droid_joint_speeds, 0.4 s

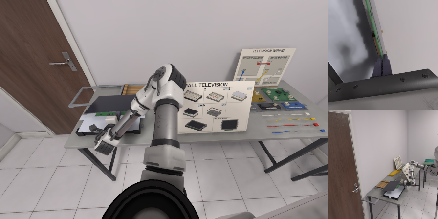R joints 24 109 -128 130 15 -99 45, 757 112 121, 96 -18 -21, 21 -3 98, 2. Torso joints 633. Base. Camera 249 -20 626, 68 -18 -72, -25 -97 0

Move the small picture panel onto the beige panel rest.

[0.63, -0.17, 0.10, -0.44, -0.52, 0.80, -0.33, 1.00, 0.002, 0.000, 0.000, 0.000]
